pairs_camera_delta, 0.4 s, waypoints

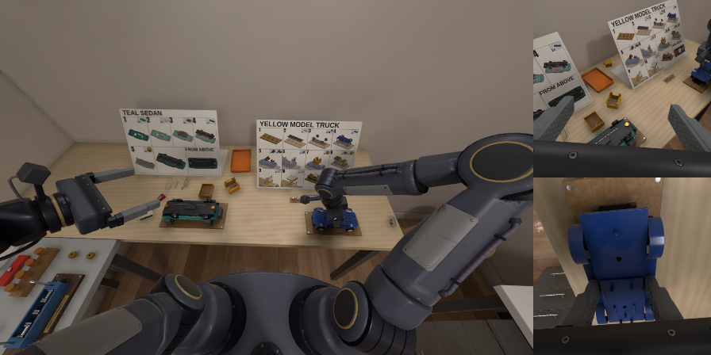R 257 149 695, 34 59 73, 3 -78 62, 53. L -296 24 432, 57 -26 78, 73 61 -32, 110. Base. Camera 1496, 0 -63 -78

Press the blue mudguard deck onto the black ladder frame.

R: position x=+1 y=+11 z=+13 rotation rx=-0.1 ry=+0.1 rz=+0.0 grip=-10 | L: position x=+0 y=+0 z=+0 rotation rx=+0.1 ry=+0.0 rz=+0.0 | base forward=+0 left=+0 turn_left=+0.0
